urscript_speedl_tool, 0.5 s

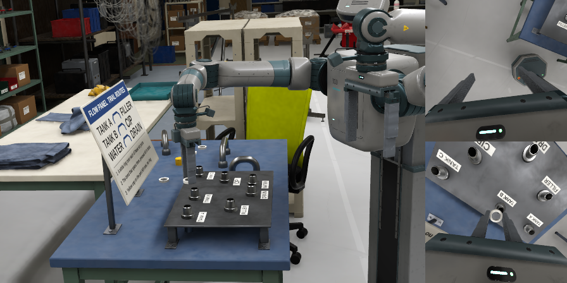R -101 597 1671, 0 100 0, 36 0 -93, 36. L 330 375 1219, 0 100 0, -36 0 93, 128. Base. Camera 725, -1 28 96, 100 5 0

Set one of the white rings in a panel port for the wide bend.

speedl(in_tool([0.011, 0.012, 0.048, 0.00, 0.00, 0.00]), a=5) # right
rq_move(195) # right
speedl(in_tool([0.000, 0.000, 0.000, 0.00, 0.00, 0.00]), a=5) # left
rq_move(0) # left
set_base([0.000, 0.000, 0.000])
